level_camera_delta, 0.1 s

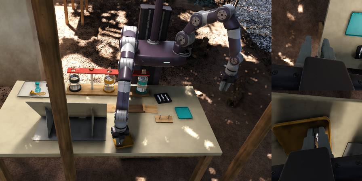R 6 1053 821, 0 100 0, -94 0 -33, 11. L 660 827 1130, 0 100 0, -100 0 -6, 24. Base. Camera 1071, 6 62 78, 100 -10 0

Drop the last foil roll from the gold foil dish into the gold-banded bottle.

R501478500500500500498 L500500500
